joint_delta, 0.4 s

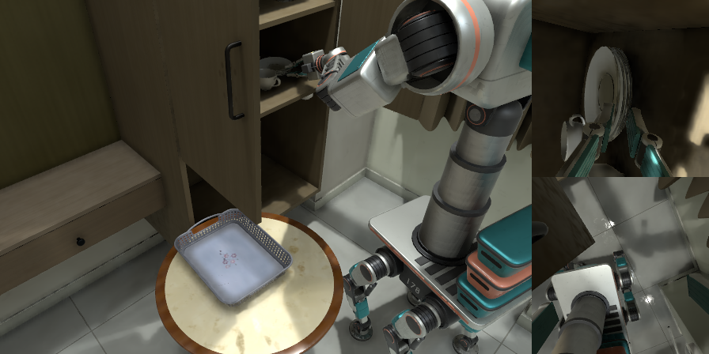R joints 106 51 -88 139 -109 112 -128, 330 -218 1110, 0 0 -100, 0 -100 0, 144. L joints 48 2 -58 53 -4 -64 5, 827 117 880, 88 19 -44, -43 -10 -90, 18. Torso joints 365. Camera -497 954 1588, 68 -37 -63, -48 -88 0

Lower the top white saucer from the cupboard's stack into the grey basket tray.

R500501500500500500500501 L520465496418478522525500
